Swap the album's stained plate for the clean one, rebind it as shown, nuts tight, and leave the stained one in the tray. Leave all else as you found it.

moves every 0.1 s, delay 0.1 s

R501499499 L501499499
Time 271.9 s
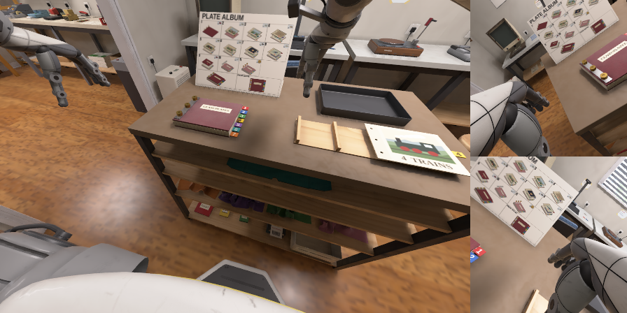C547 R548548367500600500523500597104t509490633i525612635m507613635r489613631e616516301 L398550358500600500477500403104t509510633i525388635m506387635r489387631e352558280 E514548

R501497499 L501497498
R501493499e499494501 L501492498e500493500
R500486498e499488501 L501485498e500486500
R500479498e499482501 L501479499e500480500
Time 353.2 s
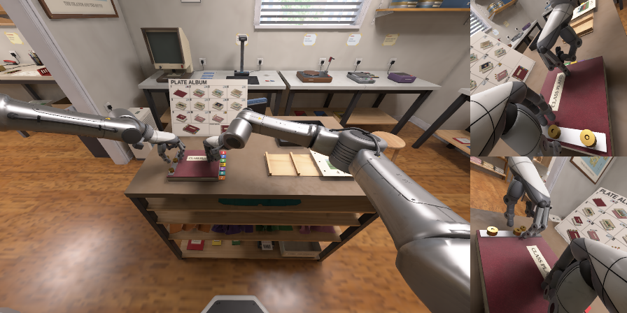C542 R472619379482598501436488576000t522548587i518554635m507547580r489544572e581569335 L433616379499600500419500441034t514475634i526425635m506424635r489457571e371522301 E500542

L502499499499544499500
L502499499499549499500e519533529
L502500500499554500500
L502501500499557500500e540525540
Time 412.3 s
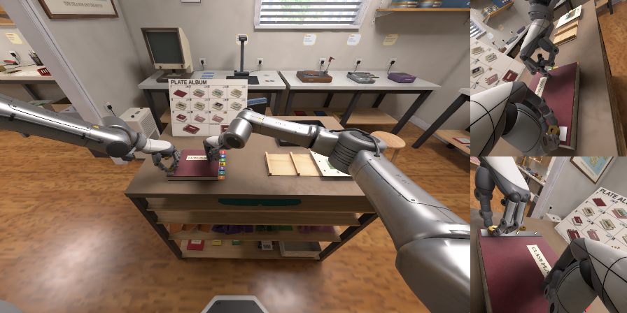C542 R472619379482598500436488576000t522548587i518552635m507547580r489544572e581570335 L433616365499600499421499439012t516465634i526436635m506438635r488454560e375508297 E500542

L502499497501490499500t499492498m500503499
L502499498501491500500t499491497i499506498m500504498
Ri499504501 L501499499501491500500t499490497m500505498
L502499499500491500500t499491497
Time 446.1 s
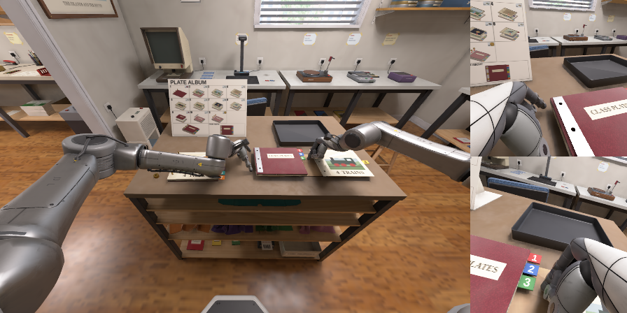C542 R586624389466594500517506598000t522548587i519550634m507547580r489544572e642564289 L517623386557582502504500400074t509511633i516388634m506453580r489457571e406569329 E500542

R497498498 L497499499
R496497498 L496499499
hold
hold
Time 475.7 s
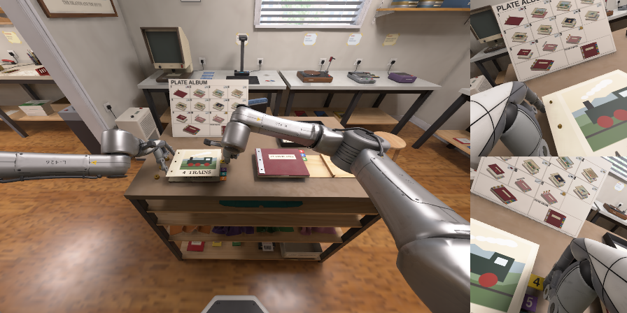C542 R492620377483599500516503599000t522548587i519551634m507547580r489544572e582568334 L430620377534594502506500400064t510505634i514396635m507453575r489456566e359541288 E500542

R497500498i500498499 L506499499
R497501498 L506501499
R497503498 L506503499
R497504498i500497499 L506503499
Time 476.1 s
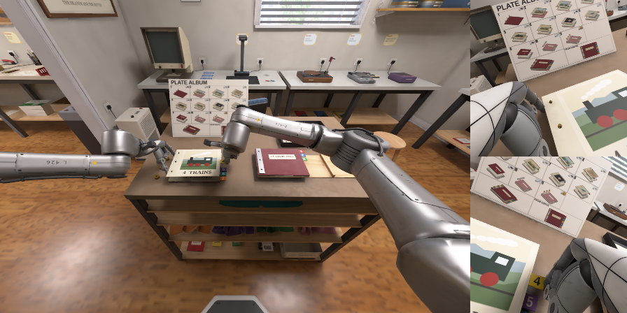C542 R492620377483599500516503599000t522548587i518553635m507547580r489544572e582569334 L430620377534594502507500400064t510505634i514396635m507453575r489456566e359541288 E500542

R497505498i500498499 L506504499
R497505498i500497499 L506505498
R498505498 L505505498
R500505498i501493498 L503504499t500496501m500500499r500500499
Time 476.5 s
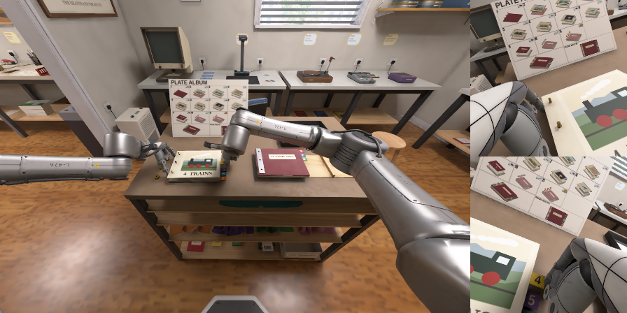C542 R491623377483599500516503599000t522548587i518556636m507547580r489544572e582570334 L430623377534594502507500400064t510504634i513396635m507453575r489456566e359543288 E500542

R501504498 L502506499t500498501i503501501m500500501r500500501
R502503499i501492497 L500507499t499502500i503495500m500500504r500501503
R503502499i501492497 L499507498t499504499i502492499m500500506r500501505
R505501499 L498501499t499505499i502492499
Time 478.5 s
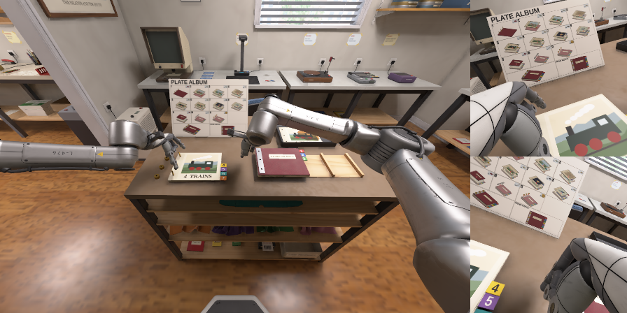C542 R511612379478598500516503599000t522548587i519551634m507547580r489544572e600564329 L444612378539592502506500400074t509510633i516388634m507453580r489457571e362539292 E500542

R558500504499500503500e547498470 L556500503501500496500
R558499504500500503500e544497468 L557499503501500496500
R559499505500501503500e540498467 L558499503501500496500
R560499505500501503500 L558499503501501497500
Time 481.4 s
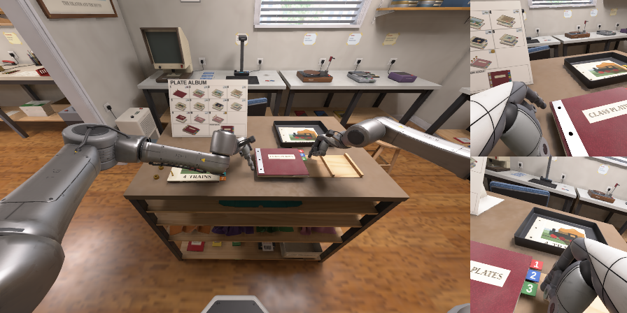C542 R585620388466594500516506599000t522548587i519551634m507547580r489544572e643562288 L518620384551586503505500400074t509510633i516388634m507453580r489457571e409563331 E500542

R499510499 L500510499t501496501i500507502e505505501
R495505499 L503505499t501493501e507502502
R492501499 L507501499t500494502i500508502m500500499
R491499498 L507499498t500499500i500502500m500500501
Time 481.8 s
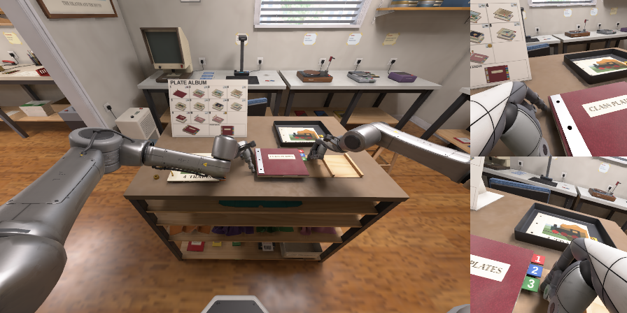C542 R585624388466594500516506599000t522548587i519551634m507547580r489544572e643565288 L519624384551586503505500400065t509505634i516394636m507453580r489457571e410566331 E500542

R493499498 L505499499t500499500m500500501
R494498498 L504499499t500497500i500502500m500500499r500500499
R493498498 L504498498i501503501m500500497r500500497
L504498498t500496501i501504501m500500496
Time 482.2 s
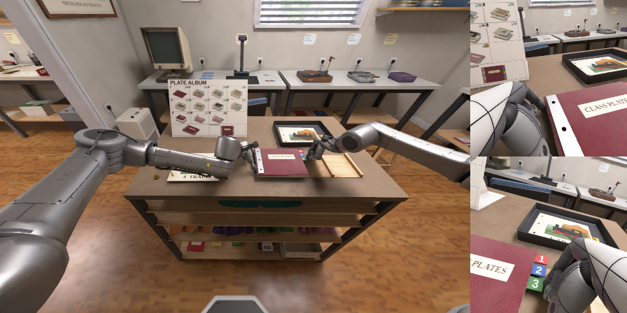C542 R583625387466594500516506598000t522548587i519553635m507547580r489544572e642565289 L521625385551586503505500400063t510504634i515396635m507453580r489457571e412567332 E500542

R494498498 Lt500496501m500500496r500500497
Ri500498499 Lm500500497r500499498
Ri500497499
hold
R494497499 L503496498
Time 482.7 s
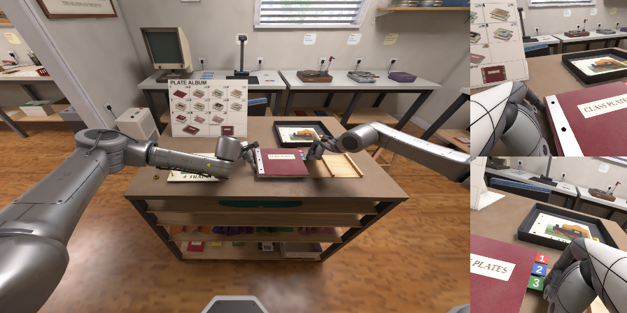C542 R583625387466594500516506598000t522548587i518553635m507547580r489544572e642565288 L521625384551586503505500400063t510504634i514398636m507453575r489456567e412567332 E500542

R494495499i500496499 L503494498
R494492499 L503493498m500500499r500500499
R494491498i501495498 L503491498
R494490498i501494498 L503490498
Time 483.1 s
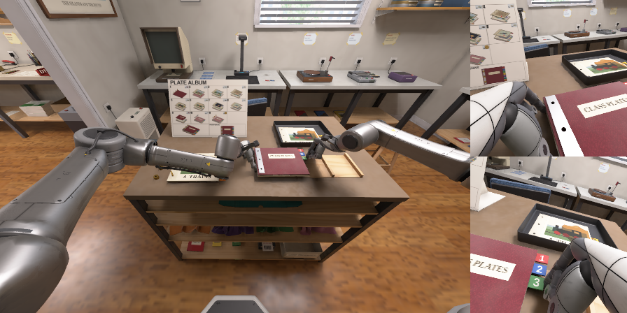C542 R583624387466594500517506598000t522548587i518555636m507547580r489544572e642564288 L521624384551586503505500400063t510504634i514398636m507453575r489456566e412566332 E500542

R494490498 L503490498
Ri502490497 L503493498
Ri502490497
Ri501493498
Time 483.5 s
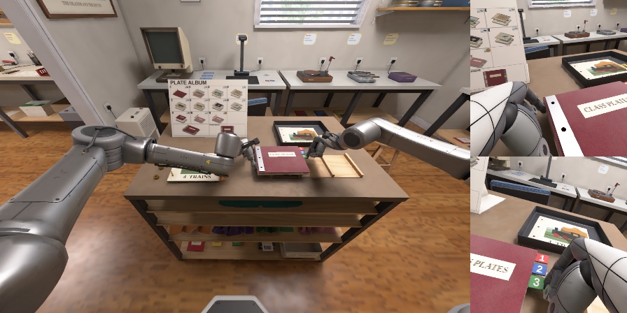C542 R583621387466594500517506598000t522548587i518554635m507547580r489544572e642563288 L521621384551586503506500400063t510504634i514398636m507453574r489456566e412565332 E500542

Ri501492497
R494497498 L503496498
R493493498 L501492498
R491489498i501493497 L499488498
R488486499i501492497 L497485498
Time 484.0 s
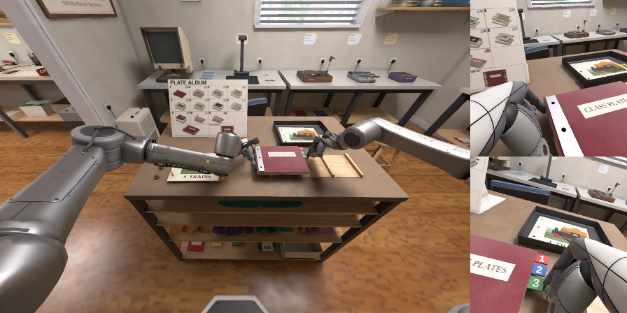C542 R583620387466594500516506598000t522548587i518552635m507547580r489544572e642562288 L521620384551586503505500400063t510505634i514398636m507453574r489456566e411564332 E500542

R485485499i501493498 L494485498
R479486499i501494498 L488486498e492486499
R473489498i501493497 L482489498e486489496
R465491498 L474490498e480490493
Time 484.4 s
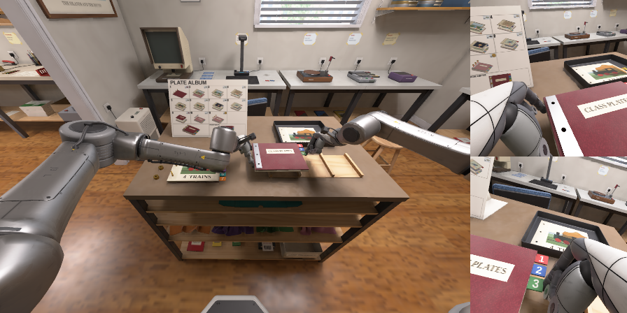C542 R579616387466594500517506598000t522548587i519551634m507547580r489544572e642561290 L517616384551586503505501400063t510505634i514398636m507453574r489456566e408560331 E500542

R459492498 L468492498
R457494497i501494498 L466494497
R458495497i501495498 L467495497
R458496496i501494498 L467496496
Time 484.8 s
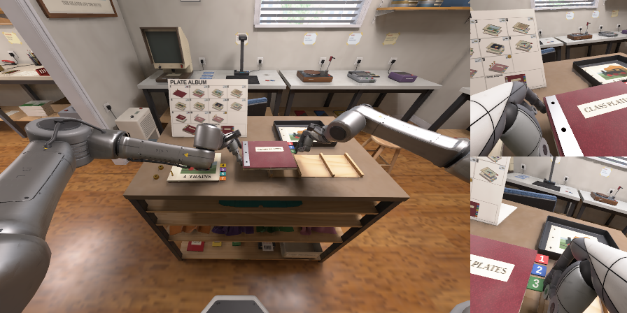C542 R566613387466594500517506598000t522548587i519552634m507547580r489544572e638561296 L504613384551586503505501400063t510505634i514398636m507453574r489456566e396557326 E500542

R458496496i501493497 L467496496e475492485
R457496496i501495498 L467496496e478490486
R458497496 L467496496
R458497496 L467497495
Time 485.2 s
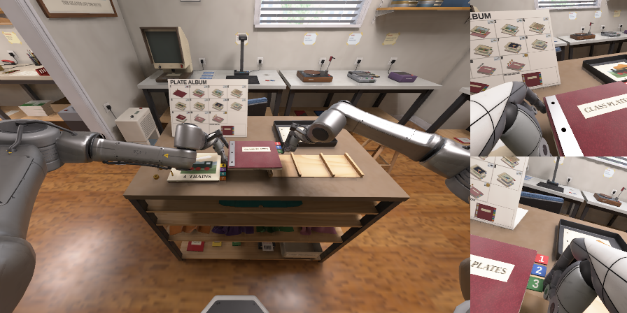C542 R551613386466594500517506598000t522548587i519551634m507547580r489544572e632563304 L490613383551586503505501400063t510505634i514398636m507453574r489456566e385554319 E500542

R458497496500498500500 L467497496500499500500
R458497496 L467497496
R459497496 L468497496e481491482
R459497496 L467497496e481489481
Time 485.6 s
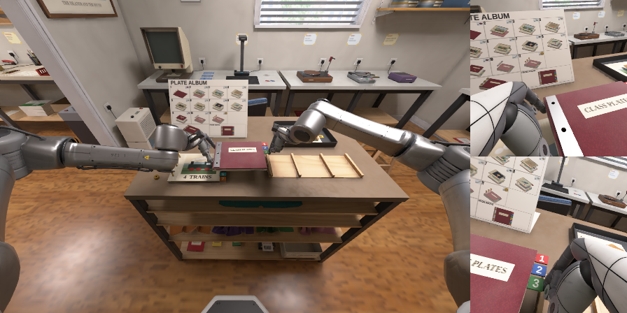C542 R536613385467594499516506599000t523548587i519551634m507547580r489544572e623565312 L475613382551586504506501400063t510505634i514398636m507453574r489456566e375552310 E500542

R459497496 L468496496e482489481
R459497496 L468496496
R459498496 L468497496
R459499497i501493497 L468499497499499499500
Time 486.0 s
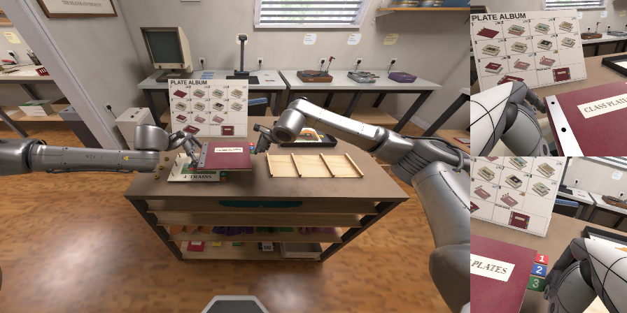C542 R523612385467594499515506599000t522548587i519551634m507547580r489544572e613566320 L462612381551586504506501400063t510505634i514398636m507453574r489456566e367547301 E500542

R460498497 L469498497
R462498497 L471498497
R465498497501499501500i501495498 L474497498
R470498497 L479497498500500500500
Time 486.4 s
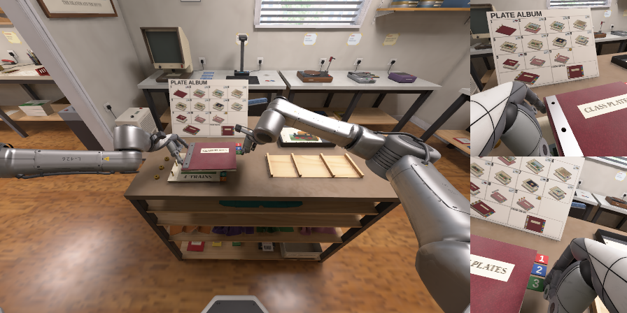C542 R507613384467594499515506599000t523548587i519551634m507547580r489544572e602567327 L445613380551586504507500400063t510505634i514398636m507453574r489456566e361544292 E500542

R476498497 L485497499e498492495
R482498497i501495498 L491498499e500493499
R486499497 L495497499
R491498497 L500497498
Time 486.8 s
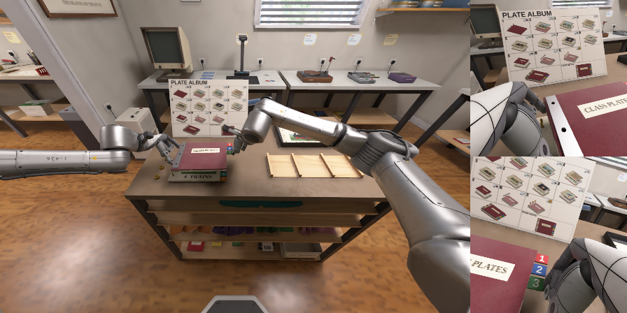C542 R498613384466594500515506599000t523548587i519552634m507547580r489544572e595568330 L437613380551586504507500400063t510505634i514398636m507453574r489456566e359541287 E500542

hold
Ri501493497
Ri501492497
L505497499
R493498497i502491496 L502498498
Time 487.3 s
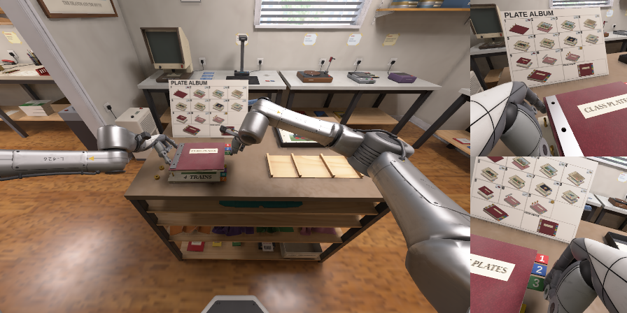C542 R497613384466594500515506599000t523548587i519552634m507547580r489544572e593568331 L435613380551586504507500400063t510505634i514398636m507453574r489456566e358541287 E500542

R490498497i502489495 L499498498
R487500497i502489495 L496499498
R486501497 L495500499
R487504497i502491496 L497504499
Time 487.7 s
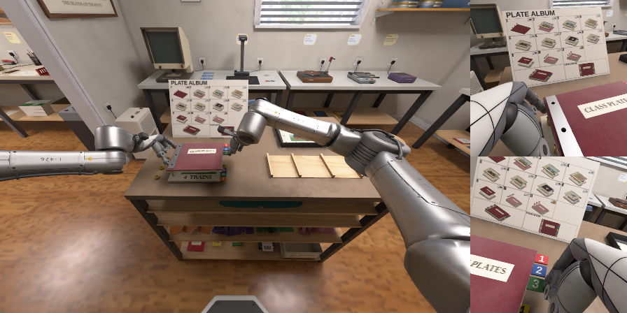C542 R495613384466594500515506599000t522548587i519549633m507547580r489544572e591568331 L433613380551586504507500400063t510505634i514398636m507453574r489456566e358540285 E500542

R490506496i502491496 L500506499
R493507496e493510501 L503506499500500500500
R495505496i500492496 L506504499
R497502497i500494497 L507502499
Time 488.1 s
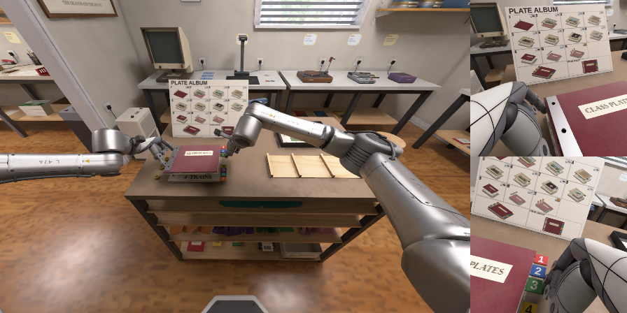C542 R492616383466594500515506599000t522548587i521543631m507547580r489544572e589570332 L430616380551586503506500400064t509506634i514399636m507453574r489456566e357541284 E500542

R497499497
R496499497500500500500i500497498
Ri500496498
Ri500497498
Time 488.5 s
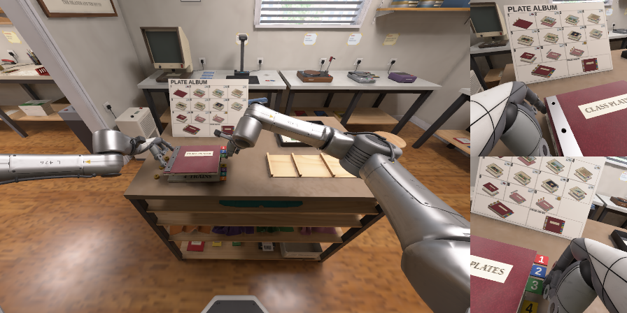C542 R492617383466594500515506599000t522548587i520543631m507547580r489544572e589571332 L430617380551586503506500400063t509506634i514399636m507453574r489456566e357542285 E500542

R498501501500499501500i501496498 L507499500
R498503503500498501500 L508501500500498500500
R499504502500498502500 L508501500
R498502499i501494498 L508499500500499501500
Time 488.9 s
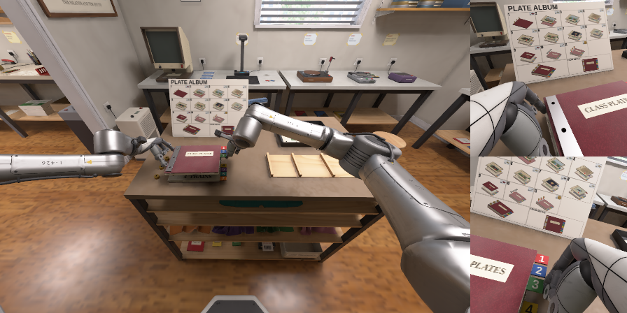C542 R492618384466594499514506599000t522548587i520546632m507547580r489544572e589571332 L430618380551586504507500400063t509505634i514399636m507453574r489456566e357543285 E500542

R497501498
R496500499i501493497 L506497500500499501500
R495499498500499501500i501492496 L504497499
R494499497
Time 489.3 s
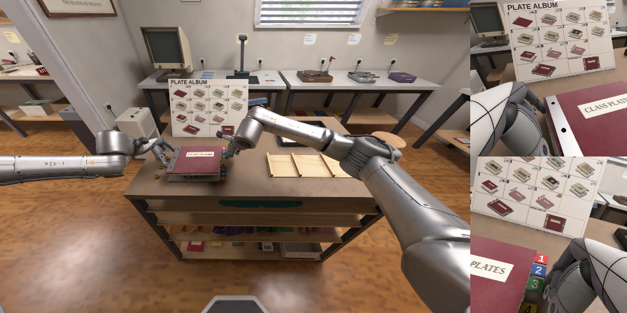C542 R492620385465594499514506599000t522547587i521547633m507547580r489544572e590572331 L430618380549587504508500400063t509505634i514399636m507453574r489456566e357543286 E500542

R495498496 L505498498
R496498495i500496498 L507498498
R497498495 L508498498
R498499496i498500500
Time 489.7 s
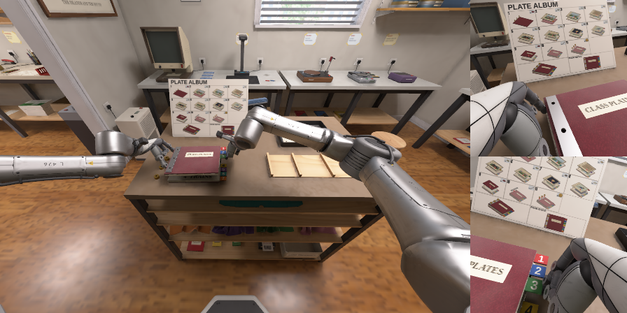C542 R492620385464593499513507599000t522547587i521542630m507547580r489544572e590573331 L430619380549587504508500400063t509506634i514399636m507453574r489456566e357543285 E500542

R498499498 L508497499
R497499499i499499499 L507498500
R497499499i499498499 L506499500
R496500498i499498499 L505499499
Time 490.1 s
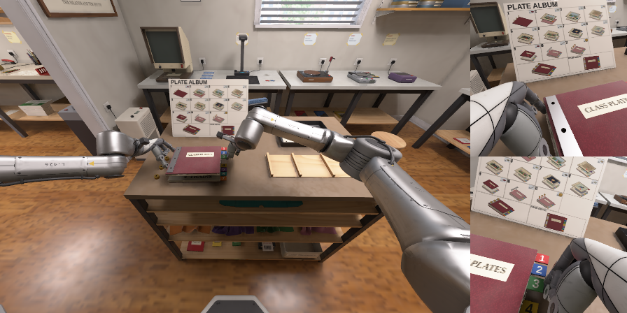C542 R492620385464593498513507599000t522548587i519547633m507547580r489544572e590573331 L430619380549587504508500400063t509505634i514399636m507453574r489456566e358544286 E500542

Ri499497498
hold
Ri500494497
Ri499496498
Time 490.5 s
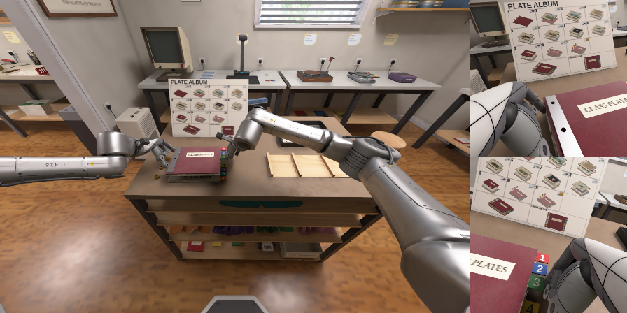C542 R492621385464593499513507599000t522548587i519549633m507547580r489544572e590573331 L430619380549587504508500400063t510505634i514399636m507453574r489456566e358544286 E500542

L506498499
R498498498i499495498 L506499499
R499499498 L507499499
Ri500493497 L506499499
R497499499i501492496 L506499500
R496499499i501491496 L505499499
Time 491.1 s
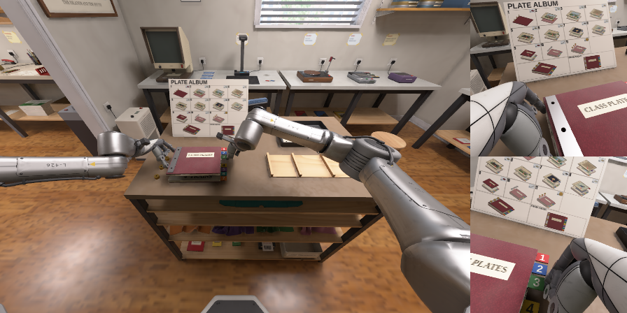C542 R492621385464593499513507599000t522548587i519549633m507547580r489544572e590573331 L431619380549587504508500400063t510505634i514399636m507453574r489456566e358544286 E500542

R496499497 L504499499
L504499498
R497499496i502492496 L505498497
R498499496 L507498497
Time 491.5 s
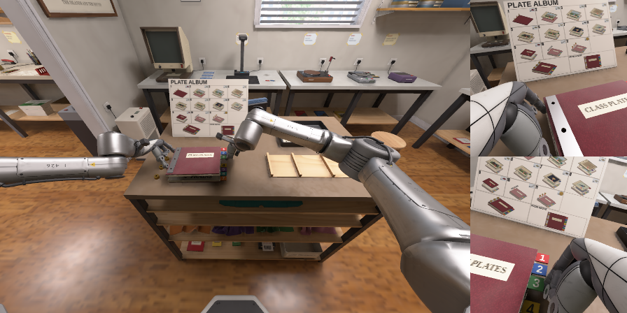C542 R491621385464593499513507599000t522548587i519547632m507547580r489544572e589573331 L430620380549587504508500400063t510505634i514399636m507453574r489456566e357545286 E500542

hold
R498498497i501492496 L507498500
R497499498i500496498 L507498501
hold
